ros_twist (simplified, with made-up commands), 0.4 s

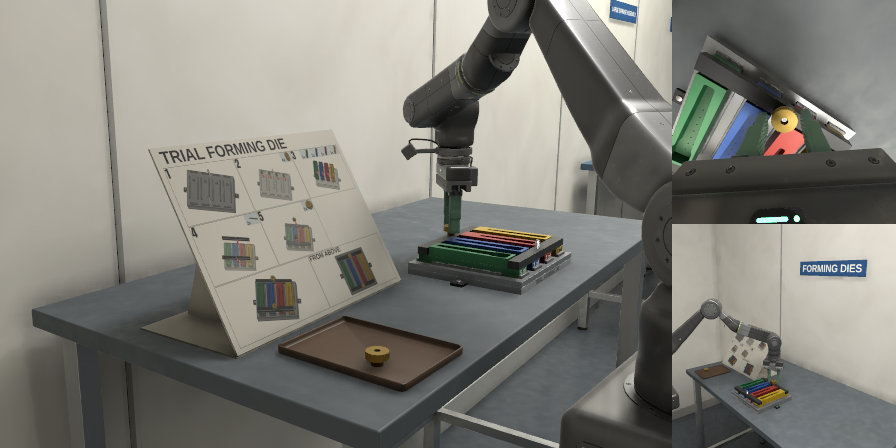R 615 -373 75, 0 0 -100, 69 -72 0, 38. Base. Camera -97 771 358, 65 -73 -21, -75 -66 0

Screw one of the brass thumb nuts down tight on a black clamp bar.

twist: {linear: {x: 0.000, y: 0.001, z: 0.000}, angular: {x: 0.01, y: 0.00, z: 2.09}}
gripper: {position: 0.038}
cmd_vel: {linear: {x: 0.000, y: 0.000}, angular: {z: 0.000}}
